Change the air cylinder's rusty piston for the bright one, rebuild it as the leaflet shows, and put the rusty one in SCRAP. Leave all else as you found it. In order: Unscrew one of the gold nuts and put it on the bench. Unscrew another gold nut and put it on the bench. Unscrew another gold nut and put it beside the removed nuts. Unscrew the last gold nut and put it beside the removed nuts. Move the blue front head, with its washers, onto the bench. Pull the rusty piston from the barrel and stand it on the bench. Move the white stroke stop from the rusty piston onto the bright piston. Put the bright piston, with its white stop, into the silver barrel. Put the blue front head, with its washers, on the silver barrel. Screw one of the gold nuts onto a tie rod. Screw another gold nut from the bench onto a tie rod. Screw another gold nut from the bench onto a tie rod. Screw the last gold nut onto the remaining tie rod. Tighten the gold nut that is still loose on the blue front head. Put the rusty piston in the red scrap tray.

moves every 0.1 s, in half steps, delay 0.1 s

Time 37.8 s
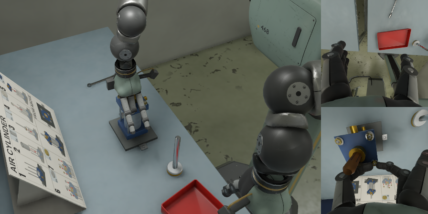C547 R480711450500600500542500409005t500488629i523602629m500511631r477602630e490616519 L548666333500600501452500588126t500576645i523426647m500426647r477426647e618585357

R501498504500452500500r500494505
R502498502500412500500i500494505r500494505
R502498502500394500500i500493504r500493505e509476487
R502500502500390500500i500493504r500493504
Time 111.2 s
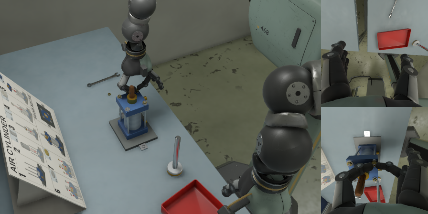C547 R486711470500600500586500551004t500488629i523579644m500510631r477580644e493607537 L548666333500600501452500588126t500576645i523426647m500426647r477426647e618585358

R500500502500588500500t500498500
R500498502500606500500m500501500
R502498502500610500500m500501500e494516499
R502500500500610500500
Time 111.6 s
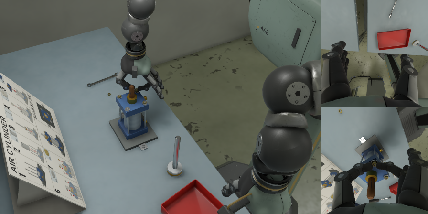C547 R486711470500600500599500487007t500487629i523581644m500511631r477582644e492611538 L548666333500600501452500588126t500576645i523426647m500426647r477426647e618585358

R502500500500608500500i500502499r500501499
R502498502500610498500i500511494r500510494e496514499
R502498502500602500500i500516490r500515490
R502498502500564500500i500515490r500515489
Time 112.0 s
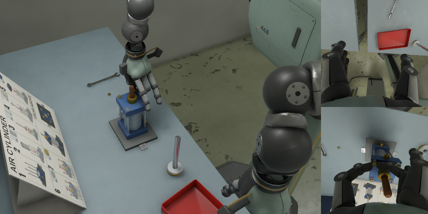C547 R486711470500600500558500418008t500486629i523587641m500512631r477587641e491614539 L548666333500600501452500588126t500576645i523426647m500426647r477426647e618585358

Ri500511492r500511492
R502498502500502500500i500507494r500507494
Rr500504497
Rt500502500i500501498m500498500r500501499
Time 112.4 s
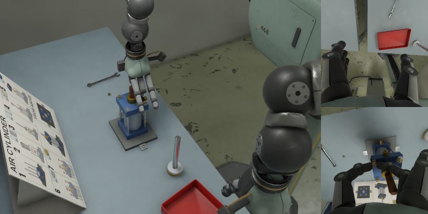C547 R486711470500600500542500409008t500486629i523601631m500512631r477601631e490615539 L548666333500600501452500588126t500576645i523426647m500426647r477426647e618585358

Rt500505500m500495500
hold
Rt500500499m500499499
Rt500503497i500503497m500494496r500500499
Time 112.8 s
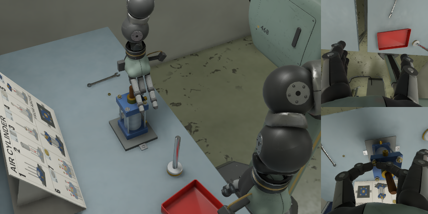C547 R486711470500600500542500409005t500488630i523598633m500511632r477601631e490615539 L548666333500600501452500588126t500576645i523426647m500426647r477426647e618585358

Rt500506495i500499500m500490493r500497502
R502500502500492500500t500507495i500497503m500488492r500494505
R502500502500454500500i500496503r500494504
R502500502500412500500t500508495i500496503m500487492r500496503e504486493
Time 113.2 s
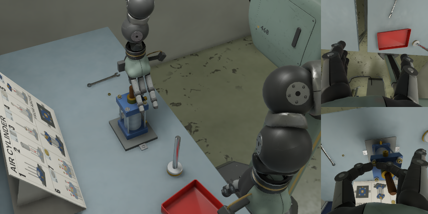C547 R486711470500600500548500413005t500488629i523594636m500511631r477594636e490615539 L548666333500600501452500588126t500576645i523426647m500426647r477426647e618585358

R502500502500394500500r500497502
R502498502500392500500i500496503m500487493r500499501
R502500502498392500500e504486493
R502500502498392500500
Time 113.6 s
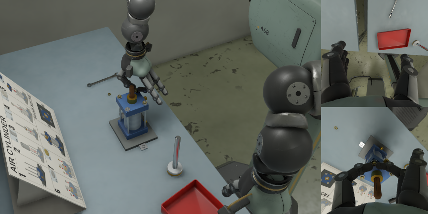C547 R486711470500600501596500473005t500488629i523590639m500511631r477589640e491612538 L548666333500600501452500588126t500576645i523426647m500426647r477426647e618585358

R502500502500390502500
R502500502500396502500e504484489
R502500500500436500500
hold
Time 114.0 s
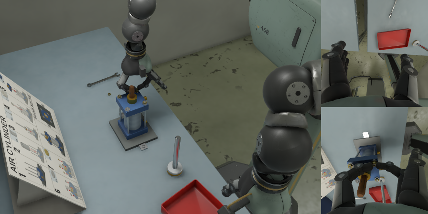C547 R486711470500600500588500548005t500488629i523589640m500511631r477589640e492608537 L548666333500600501452500588126t500576645i523426647m500426647r477426647e618585358

hold
hold
Rt500506497m500490495
R502500500500510500500t500502499m500496498
R502500502500546500500t500499500m500501500
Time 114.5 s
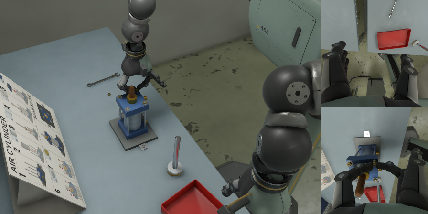C547 R486711470500600500586500551005t500488629i523589640m500511631r477589640e492608537 L548666333500600501452500588126t500576645i523426647m500426647r477426647e618585358

R500500500500580500500
R500500500500594500500t500499500
R502498502500596502500t500499500m500501500e497510504
R501498504500596500500
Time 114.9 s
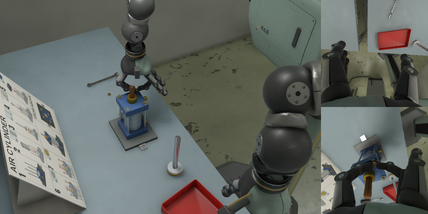C547 R486711470500600500600500503007t500487629i523589640m500511631r477589640e491611538 L548666333500600501452500588126t500576645i523426647m500426647r477426647e618585358

R502498502500594500500
R502498502500596500500
R502498502500588500500i500504497r500504497e496510497
R502500502500554500500i500509494r500507495
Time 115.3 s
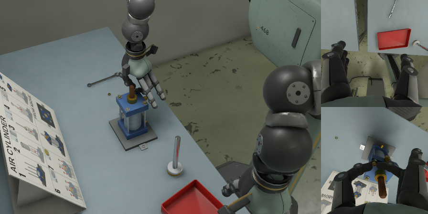C547 R486711470500600500576500435008t500486629i523589640m500512631r477589640e491614539 L548666333500600500452500588126t500576645i523426647m500426647r477426647e618585358

R502498500500518500500r500507495
Ri500505496r500507494
Ri500508494r500505495
Rt500502500i500507494m500498500r500506494
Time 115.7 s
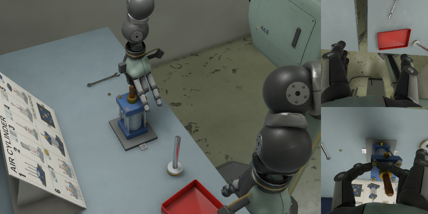C547 R486711470500600500558500419008t500486629i523596635m500512631r477596635e491614539 L548666333500600501452500588126t500576645i523426647m500426647r477426647e618585358

Rt500505500m500495500
Rm500495500
Rt500504500m500499500
Rt500502498i500499501m500495497r500504496
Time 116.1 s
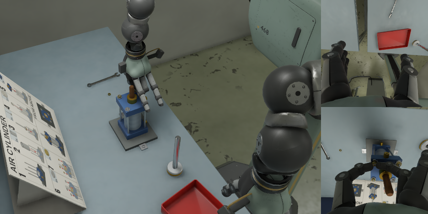C547 R486711470500600500559500419004t500488630i523602629m500510632r477597634e491614539 L548666333500600501452500588126t500576645i523426647m500426647r477426647e618585358

Rt500505496i500494505m500490494r500501499
R502502502500494500500t500507494m500486491r500498502
R502500502500460500500i500494505m500487492r500496503
R502500502500422500500t500508495i500494505m500486492r500495503
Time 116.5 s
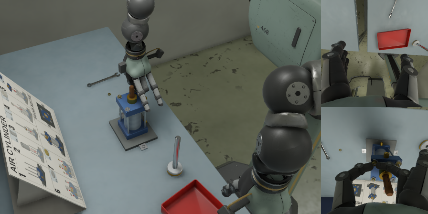C547 R486711470500600500560500420004t500488629i523598633m500510631r477596635e491614539 L548666333500600501452500588126t500576645i523426647m500426647r477426647e618585358

R502500502500404500500i500493505r500495503e504486493
R502500502500402500500i500493505r500494504
R502500502500404500500i500494504r500493504
R502500502498402500500i500494503r500493504e506482493
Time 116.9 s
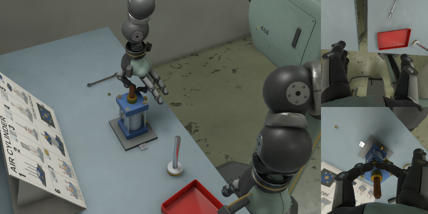C547 R486711470500600501596500473004t500488629i523591639m500510631r477590639e491612538 L548666333500600501452500588126t500576645i523426647m500426647r477426647e618585358

R502500502498402500500
R502500502500408500500i500496502r500495502
R502500502500444500500i500494503r500496502
R502500502500482500500r500496502
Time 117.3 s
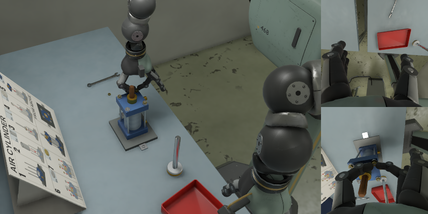C547 R486711470500600500589500545004t500488629i523584642m500510631r477582643e492608537 L548666333500600500452500588126t500576645i523426647m500426647r477426647e618585358

hold
Ri500497501r500498501
Rt500506496m500490494
Rt500502499i500501500m500496498r500500499
R502500502500510500500t500499500m500501500r500501500
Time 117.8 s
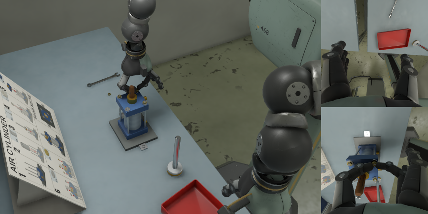C547 R486711470500600500585500552004t500488629i523578645m500510631r477578645e493608537 L548666333500600501452500588126t500576645i523426647m500426647r477426647e618585358

R502500502500542500500
R500500502500572500500t500499500r500501500
R500500502500586500500t500498500m500502500e496512501
R502498502500588502500
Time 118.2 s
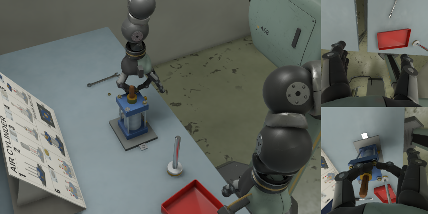C547 R486711470500600500597500525005t500488629i523580644m500511631r477580645e492610538 L548666333500600501452500588126t500576645i523426647m500426647r477426647e618585358

R502498500500588502500
R502500502500588500500i500506496r500507496
R502500502500590500500i500512493r500513492e496510499
R502498502500588500500i500517489r500517489
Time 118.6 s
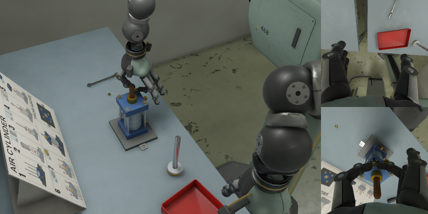C547 R486711470500600500591500458008t500486629i523581644m500512631r477581644e491613539 L548666333500600501452500588126t500576645i523426647m500426647r477426647e618585358

R502498502500588500500i500513491r500513491
R502500502500582500500i500510492r500510493
R502498500500550500500i500507495r500507495
R502498502500518500500
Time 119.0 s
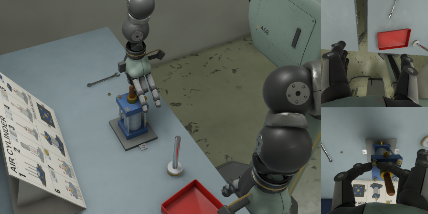C547 R486711470500600500547500411008t500486629i523598633m500512631r477598633e490615539 L548666333500600501452500588126t500576645i523426647m500426647r477426647e618585358

hold
Rr500501499
Rt500502500i500501499m500498500
Rt500505500i500502498m500495500
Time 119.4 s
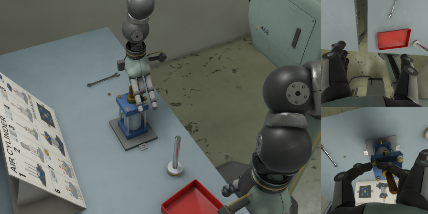C547 R486711470500600500539501408008t500486629i523601631m500512631r477601631e490616539 L548666333500600501452500588126t500576645i523426647m500426647r477426647e618585358

Rm500495500
Rt500505500m500500499
Rt500502498i500501499m500495497r500501499
Rt500505496i500499501m500490494r500498501
R502500500500492500500t500506494i500495504m500486491r500495504
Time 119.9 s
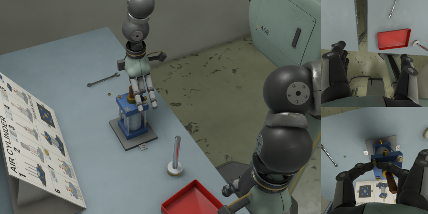C547 R486711470500600500539501408005t500489630i523600631m500512632r477601631e490616539 L548666333500600501452500588126t500576645i523426647m500426647r477426647e618585358

R502500500500454500500i500493505m500486492r500493505e501492494
R502500502498412500500t500508495i500493505r500495504
R502500502498392500500i500493505r500497502e506482493
R502500502500392500500i500493504
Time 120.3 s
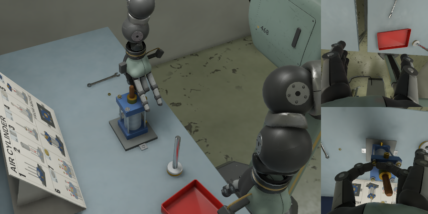C547 R486711470500600500569500427005t500488629i523593637m500511631r477590639e491614539 L548666333500600501452500588126t500576645i523426647m500426647r477426647e618585358

R502500502500390500500i500493504r500499500
R502500502500390500500t500508495i500494503r500497502
R502500502500392502500i500494503r500495503e504482489
R502500502500396502500i500494503r500495503
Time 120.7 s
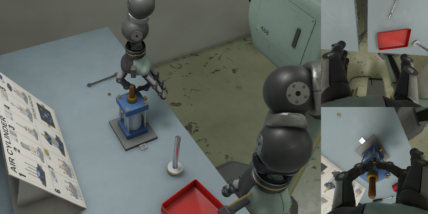C547 R486711470500600500600500501005t500488629i523585642m500511631r477589640e492611538 L548666333500600501452500588126t500576645i523426647m500426647r477426647e618585358

R502500502500436500500i500494503r500498501
R502500502500478500500r500498501
hold
hold
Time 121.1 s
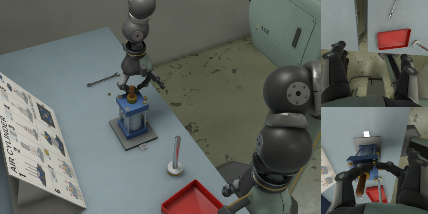C547 R486711470500600500587500549005t500488629i523579645m500511631r477584642e492608537 L548666333500600501452500588126t500576645i523426647m500426647r477426647e618585358

R502500502500504500500t500504498m500493497
R502500500500512500500t500500499i500501500m500499500r500501500
R502500500500542500500t500499500m500501500
R502500502500576500500
